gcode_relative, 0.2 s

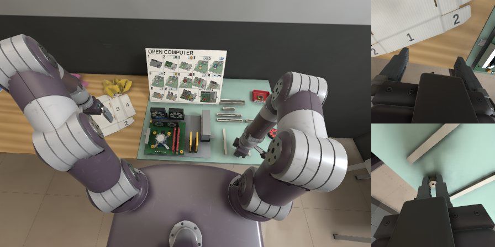R 285 -247 12, -1 0 -100, 90 -44 -1, 15. L 369 425 152, 1 0 -100, 0 -100 0, 94. Base. Camera 8 4 799, 48 2 -88, 5 -100 0

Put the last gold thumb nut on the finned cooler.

T1 G91 G1 X0.1 Y0.2 Z6.2 A0.0 B0.0 C0.0 S0.0
